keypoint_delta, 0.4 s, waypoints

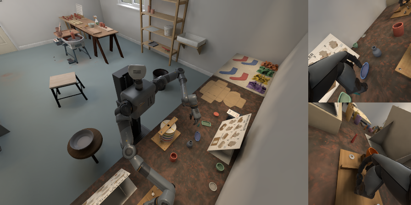R 13 1103 67, 2 100 0, -98 2 -21, 8, tips 17 28 108, 25 62 109, 6 44 68, -13 40 60. L 401 971 705, 0 100 -1, -43 1 90, 31, tips 17 -14 123, 26 -78 125, 6 -44 75, -13 -40 66. Base. Camera 1859, 3 72 69, 100 -4 0

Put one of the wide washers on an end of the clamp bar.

R500493500492500498509500501t501503499i500496499m500500498r500501499 L500500500502500495498500504t500500500i500500500m500500500r500500500 B500500500
